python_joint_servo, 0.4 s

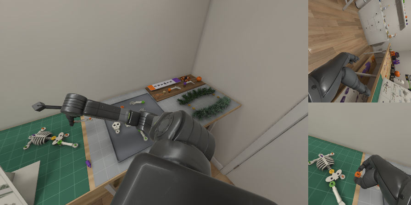R joints 34 34 -23 110 16 -94 77, 539 -277 92, 27 25 -93, 70 -72 1, 7, tips 17 31 125, 17 61 126, 6 45 63, -10 43 55, -22 42 51. L joints -19 33 38 111 21 -44 137, 404 609 102, 100 0 -6, 3 -82 57, 96, tips 15 12 123, 21 -106 124, 4 -106 125, -13 -107 122, -28 -104 102. Torso joints 318. Base. Head -69 41. Camera 32 -78 555, 25 -70 -66, -93 -36 2
right.servo_j([0.598, 0.598, -0.393, 1.921, 0.277, -1.645, 1.346])
right.gripper.move(0.007)
right.move_thumb(0.017, 0.031, 0.125)
right.move_index(0.017, 0.061, 0.126)
right.move_middle(0.006, 0.045, 0.063)
right.move_ring(-0.010, 0.043, 0.055)
right.move_little(-0.022, 0.042, 0.051)
left.servo_j([-0.327, 0.575, 0.664, 1.932, 0.361, -0.765, 2.395])
left.gripper.move(0.096)
left.move_thumb(0.015, 0.012, 0.123)
left.move_index(0.021, -0.106, 0.124)
left.move_middle(0.004, -0.106, 0.125)
left.move_ring(-0.013, -0.107, 0.122)
left.move_little(-0.028, -0.104, 0.102)
torso.move(0.318)
base.move(0.000, 0.000, 0.000)
head.move(-1.208, 0.718)

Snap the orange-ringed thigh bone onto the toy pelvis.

right.servo_j([0.617, 0.421, -0.511, 1.801, -0.013, -1.758, 1.600])
right.gripper.move(0.000)
right.move_thumb(0.018, 0.049, 0.118)
right.move_index(0.019, 0.042, 0.120)
right.move_ring(-0.011, 0.044, 0.055)
